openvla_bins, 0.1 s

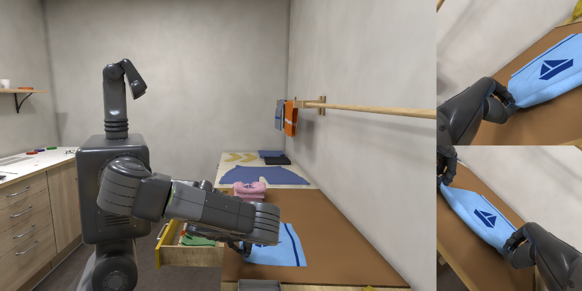R 93 390 966, 39 88 26, 88 -44 18, 0, tips 15 40 123, 21 54 125, 4 53 125, -12 47 121, -27 50 110. L 109 342 1231, 41 90 17, -91 41 5, 0, tips 16 -40 123, 21 -54 125, 4 -55 125, -13 -48 120, -28 -52 109. Base. Camera 1390, -1 -98 -18

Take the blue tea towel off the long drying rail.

124 130 129 128 127 130 0 128 128 128 128 128 128 128 128 128 128 128 128 128 128 128 125 131 129 128 128 129 0 128 128 128 128 128 128 128 128 128 128 128 128 128 128 128 128 128 128
